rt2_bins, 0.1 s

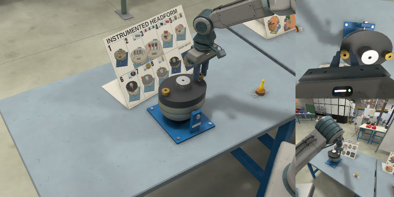R 508 -323 189, 0 -1 -100, 41 91 -1, 29. Base. Camera 201 786 1079, 32 -68 -66, -90 -43 1

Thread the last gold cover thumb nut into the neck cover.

0 128 128 127 128 128 128 255 128 128 128
